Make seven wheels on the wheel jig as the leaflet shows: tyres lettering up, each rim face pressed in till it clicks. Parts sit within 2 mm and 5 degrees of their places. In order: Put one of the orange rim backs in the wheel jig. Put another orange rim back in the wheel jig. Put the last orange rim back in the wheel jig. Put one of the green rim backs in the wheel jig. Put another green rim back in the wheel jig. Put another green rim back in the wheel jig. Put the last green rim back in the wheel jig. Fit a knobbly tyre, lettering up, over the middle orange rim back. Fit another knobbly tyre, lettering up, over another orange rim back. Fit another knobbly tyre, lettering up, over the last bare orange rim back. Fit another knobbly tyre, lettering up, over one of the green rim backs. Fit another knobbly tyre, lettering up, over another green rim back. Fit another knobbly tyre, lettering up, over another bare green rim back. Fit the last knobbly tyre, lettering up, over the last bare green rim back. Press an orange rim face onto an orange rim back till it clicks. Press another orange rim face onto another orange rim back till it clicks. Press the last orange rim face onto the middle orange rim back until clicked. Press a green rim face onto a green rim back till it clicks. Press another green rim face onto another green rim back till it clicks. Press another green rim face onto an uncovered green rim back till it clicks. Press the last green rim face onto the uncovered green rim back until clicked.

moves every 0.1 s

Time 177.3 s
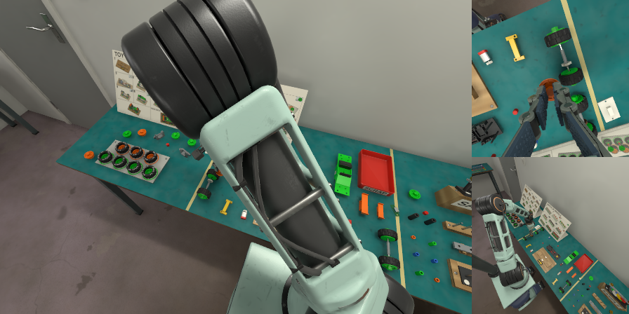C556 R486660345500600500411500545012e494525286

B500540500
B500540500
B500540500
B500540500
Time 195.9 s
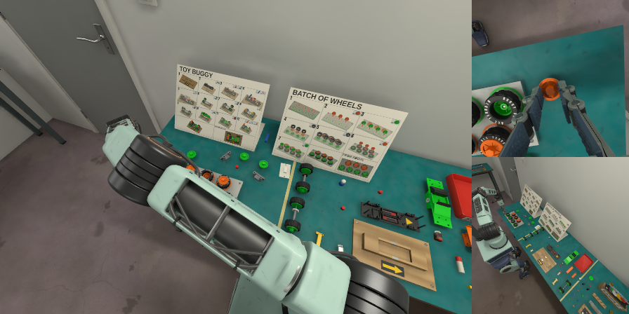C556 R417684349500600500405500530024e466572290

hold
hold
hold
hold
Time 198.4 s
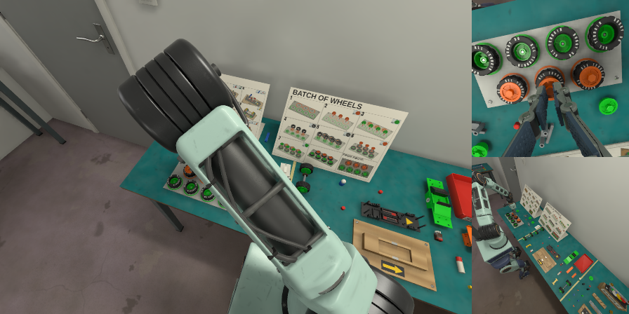C556 R470672351500600500404500530012e485538292

R501503500
R501506500
R501508500
R500507500
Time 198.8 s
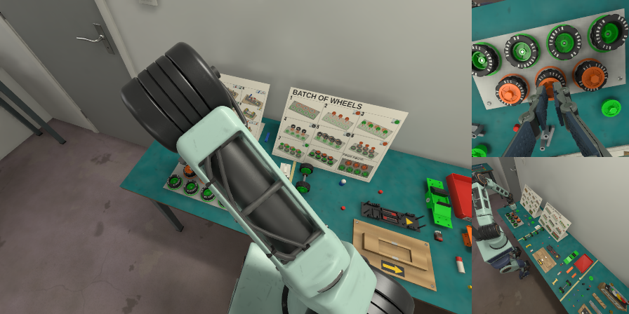C556 R471675351500600500404500530012e484540293

R500507501
R500507501
R500508500
R500508499
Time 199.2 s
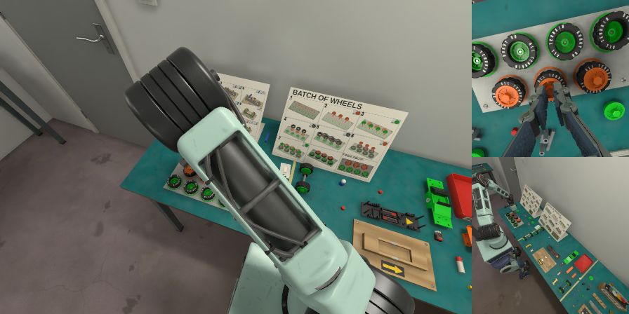C556 R470678351500600500404500530012e484542295

R499508500
R500509500
R500511500
R500513500
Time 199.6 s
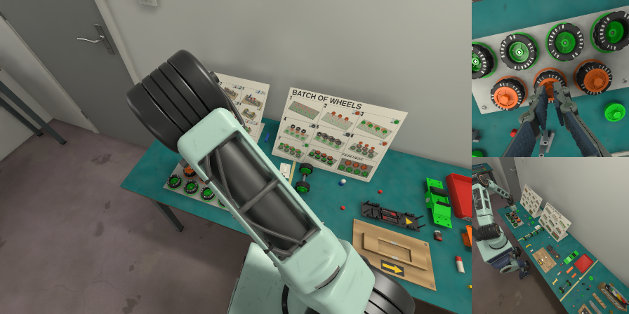C556 R470679352499600500404499530012e483543296

R500513500
R500512500
R500508500
R500503500
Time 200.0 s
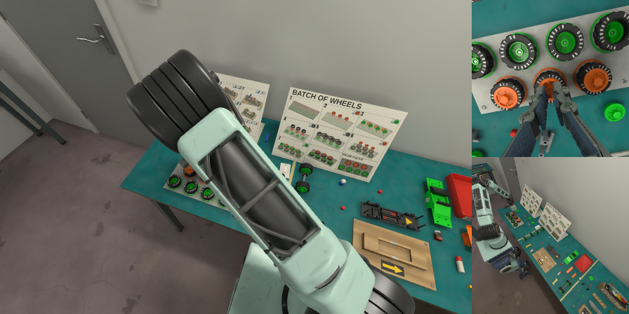C556 R470678352499600500404499530012e484542296

R500499500
R501496500
hold
R500498500
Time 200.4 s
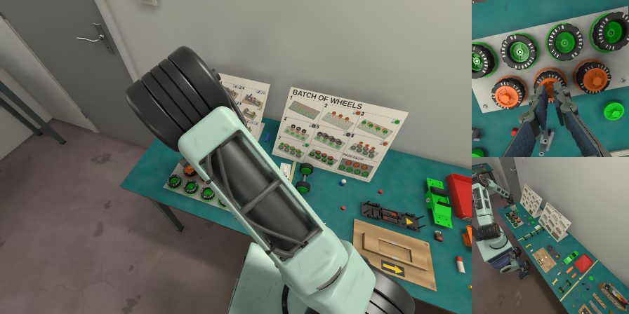C556 R470677351499600500405499530012e484541295

R500499500
hold
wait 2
R500503500
R500505500
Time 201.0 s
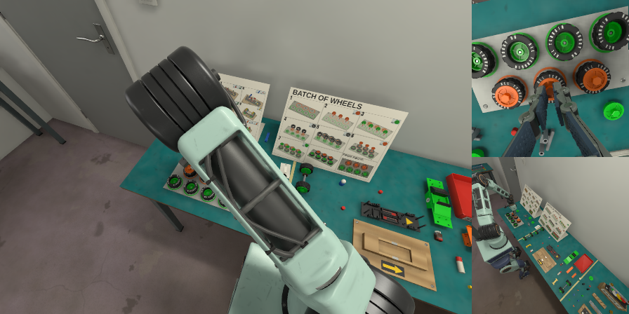C556 R470678351500600500404500530012e484542295

R500504500
hold
hold
R500501500500500500515
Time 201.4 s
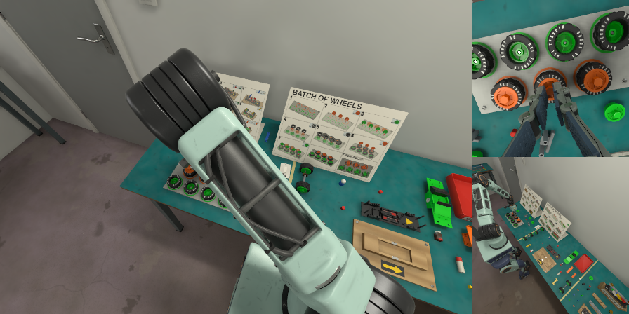C556 R470678351499600500404499530012e484542295

hold
hold
hold
R500497500
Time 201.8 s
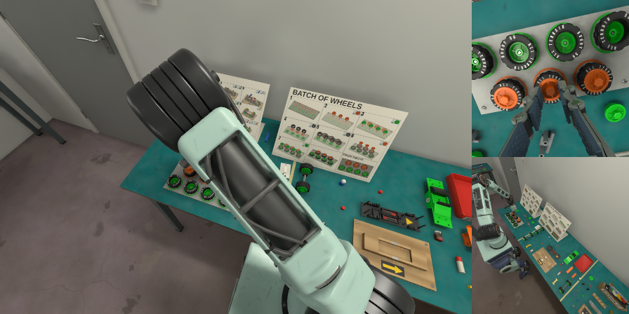C556 R470679351500600500404500530027e484542295

R501491500
R507487504
R517486511500501500500
R529490518500502500500
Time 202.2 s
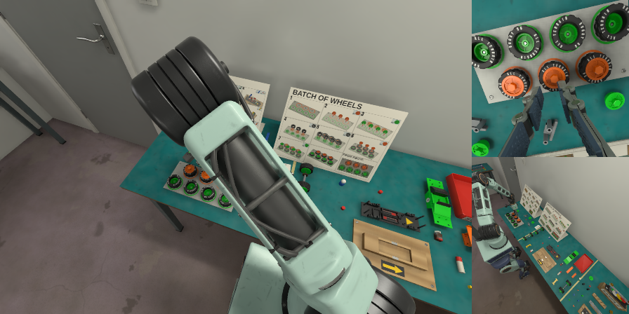C556 R475673355499600501405499531027e487539295

R538494524500502500500
R542497526500502500500
R543499528500502499500e517505520
R542501527500502499500e517508520
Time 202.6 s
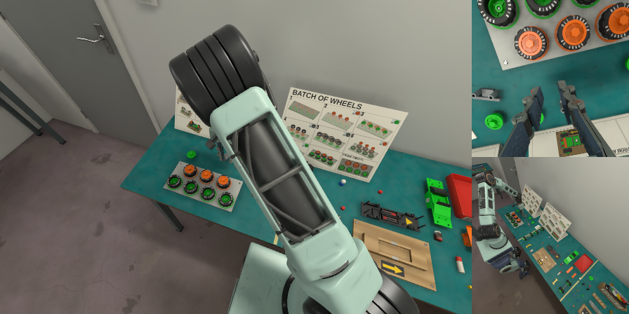C556 R493672366500600500406500533027e495539303

R543504527500502500500e519510521
R539506525e519511521
R532510520500501500500
R522512514500502499500
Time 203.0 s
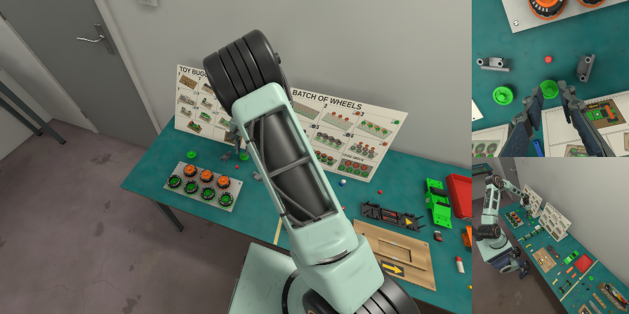C556 R509676375500600499407500536027e503544312

R512512507
R504508503501501500500
R501504501
hold
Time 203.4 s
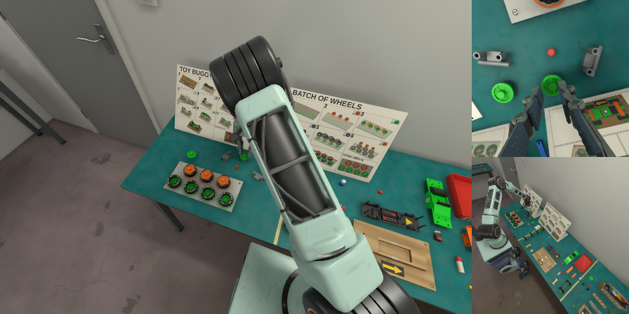C556 R511679377500600500407500537027e504547314

hold
hold
R498505501500498500500
R497510501500497500500
R498512501
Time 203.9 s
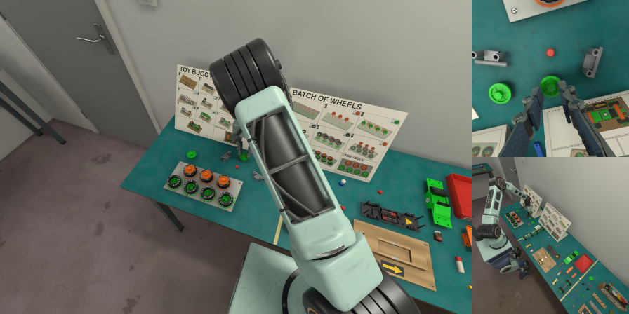C556 R510681377500600500406500535027e504549315

R499510500
hold
hold
R500500500
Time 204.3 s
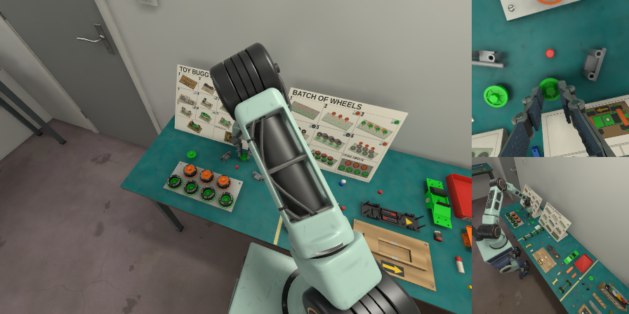C556 R510684377500600500406500534027e504550316

hold
R500500500500500500480
R500500500
hold
hold
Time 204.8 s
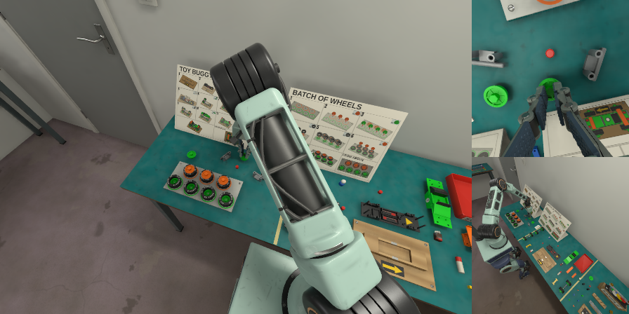C556 R510684377500600500406500534013e504550316

hold
hold
hold
hold
R500494500
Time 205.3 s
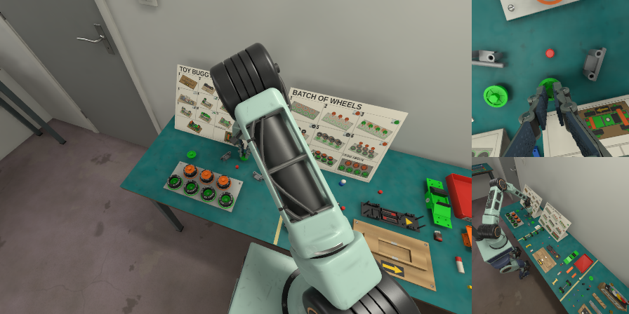C556 R510684377500600500406500534012e504551316

R499486499
R495476497
R488471495
R475473489
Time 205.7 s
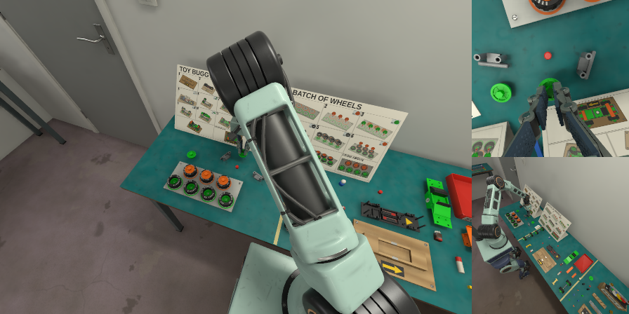C556 R508674376500600500406500534012e503544312

R462480483
R455488480
R454494480
R453498480e475500480
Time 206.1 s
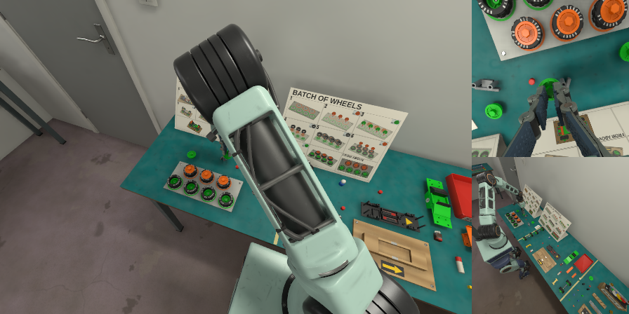C556 R490668368500600500406500534012e495539303

R452500479
R452500479
R452500479
R452500478
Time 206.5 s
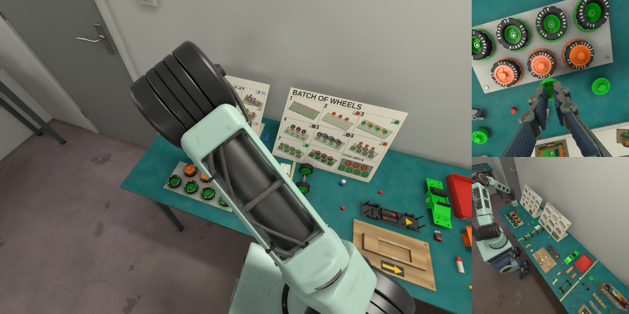C556 R468668359500600500406500534012e484541294

R452501478
R453501480
R454502480
R460505482
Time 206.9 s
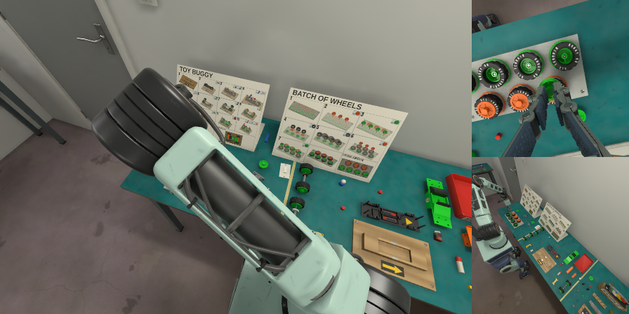C556 R448669350500600500406500534012e476544287

R468507486
R479508491
R488508495
R495505498
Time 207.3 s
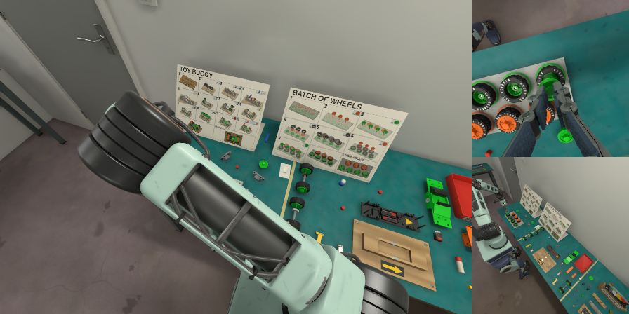C556 R438672346500600500406500534012e472548285

hold
hold
hold
R500503499
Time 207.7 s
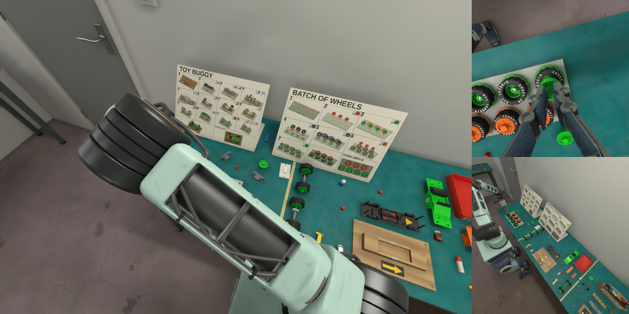C556 R437672346500600500406500534012e472549285

R500506499
R500508499e496507499
R500508500
R500507500
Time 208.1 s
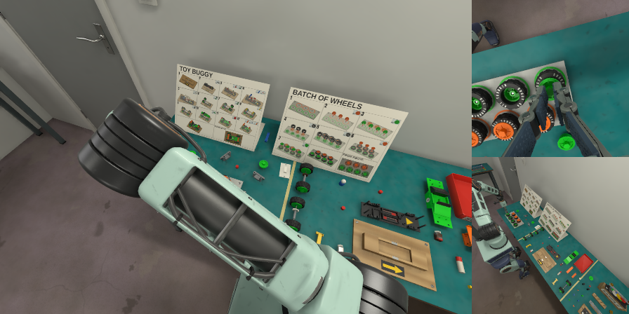C556 R438675345500600500406500534012e471550285

R501507500
R500508500
R500508500
R500507500
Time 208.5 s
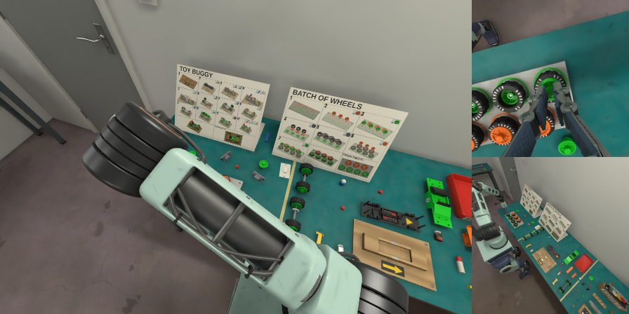C556 R438678345500600500406500534012e470552285

R500508500
R500511500
R500513500
hold
hold
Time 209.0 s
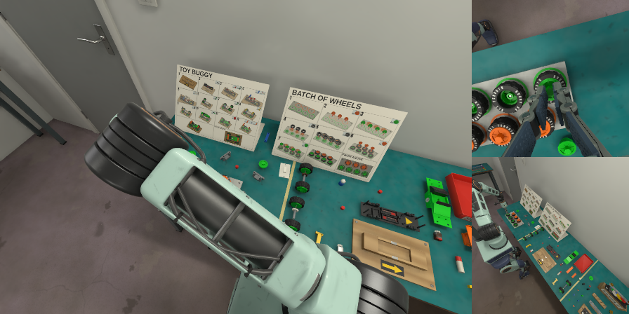C556 R437679346499600500406499534012e469553287

R500507500
R500502500
R500498500
R500495500
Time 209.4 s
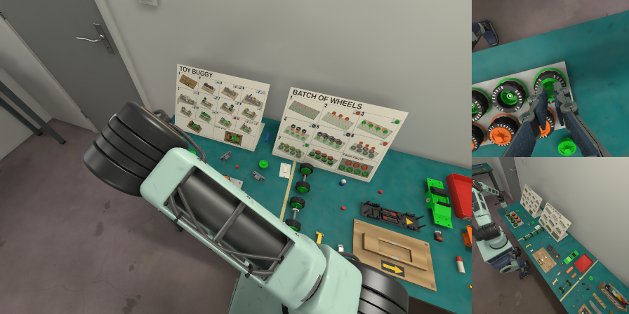C556 R438678345500600500406500534012e470552285

hold
hold
hold
R500503500
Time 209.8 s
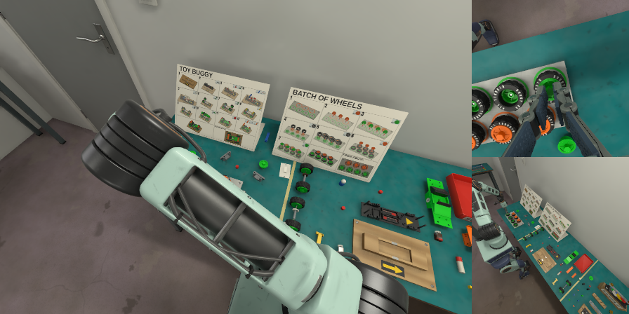C556 R438677345500600500406500534012e470552285

R500506500
hold
hold
R500502500500500500515
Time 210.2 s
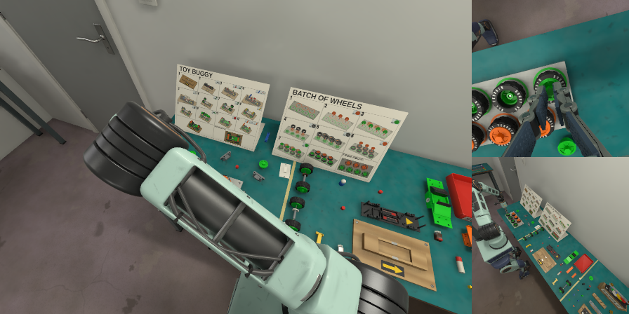C556 R437679345500600500406500534012e470552286

hold
hold
hold
R501499499
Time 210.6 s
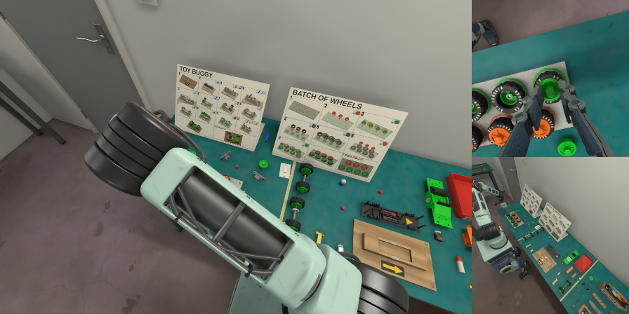C556 R438679345500600500406500534027e470553286

R501494500500499500500
R501488503500498500500
R505485513500494500500
R510487525500490500500
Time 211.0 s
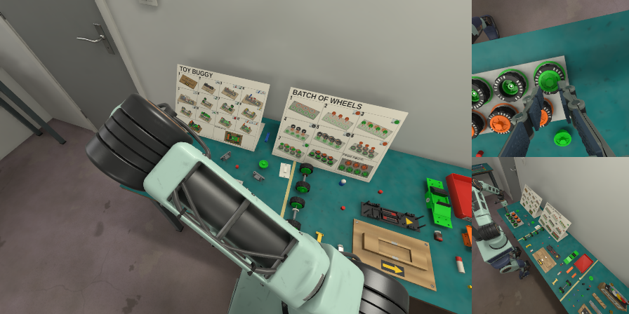C556 R439674349500600501404500528027e472550287

R515492538499488500500
R518497546499487500500
R520501549500488500500
R518503546500488500500
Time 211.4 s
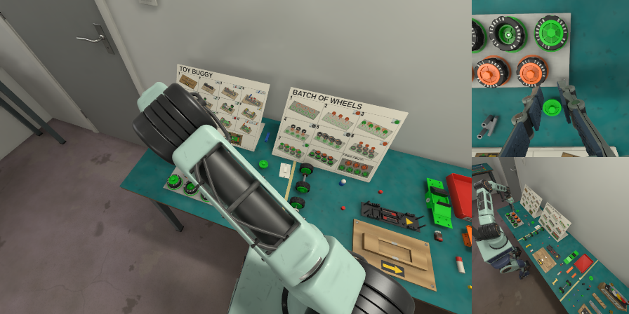C556 R447673368500600499400500510027e478556299

R515507539500488500500e513525524
R512511531501488500500
R508512519501490500500
R503511509501492501500
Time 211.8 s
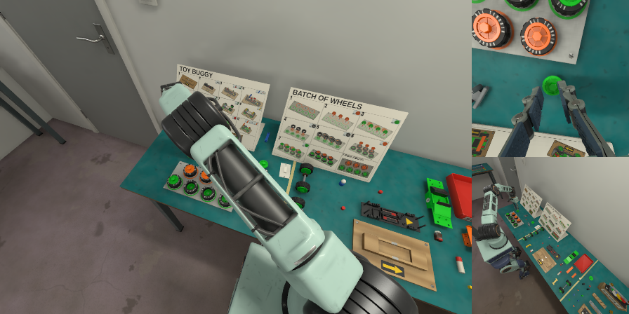C556 R451677380501600499400501493027e483567309

R500506503
R500502500500499500500
R500500500
hold
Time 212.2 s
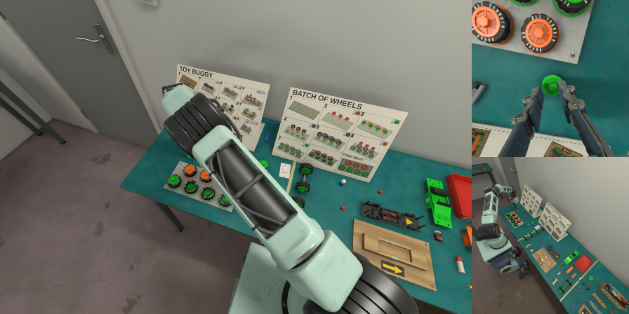C556 R451679380500600499400500490027e484568310

R500501500
R498506500501498500500
R497512501501497500500
R497513501
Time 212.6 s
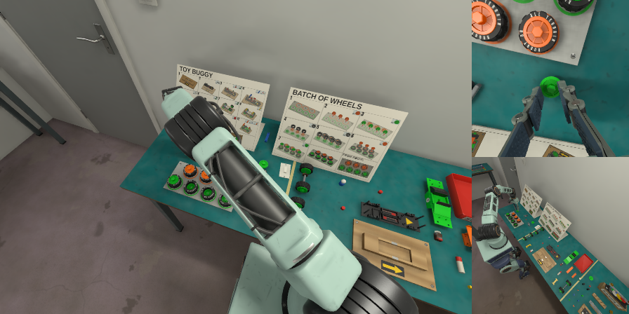C556 R451682380500600500401500488027e483570310

R499510501500499500500
R500505500
hold
hold
R500500500500500500480
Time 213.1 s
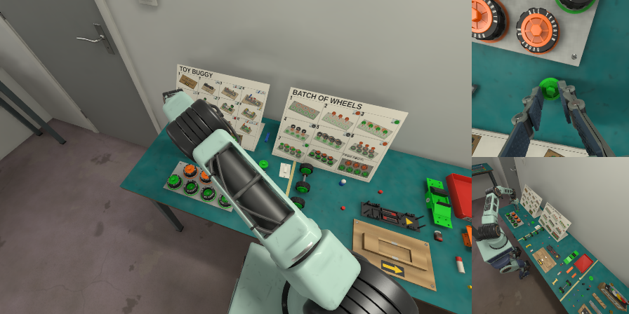C556 R450684381500600500401500487027e483572310

hold
hold
hold
hold
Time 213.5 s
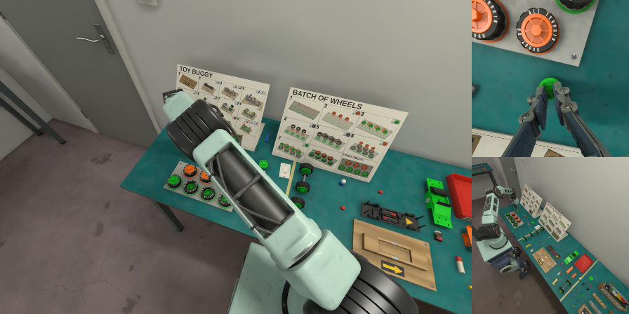C556 R450684381500600500401500487012e483572311

hold
hold
hold
R500494500
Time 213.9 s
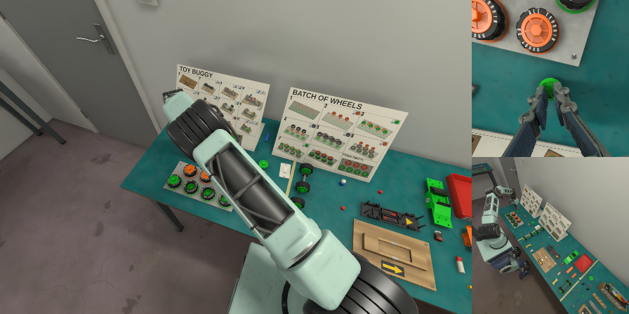C556 R450684380500600500401500487012e483572310

R501487499
R501477495500503500500
R501472489500505500500
R502472476500505500500
